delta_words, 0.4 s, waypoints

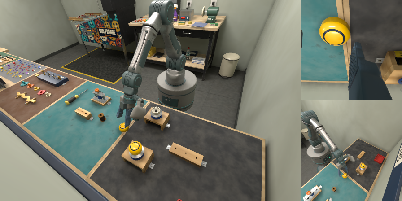R -190 590 468, -25 90 -35, 68 -10 -73, 72. Camera 651, -7 68 73, 100 10 0

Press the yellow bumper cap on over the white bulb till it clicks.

R left 14 down 38 near 10 tipaway 0 close 1
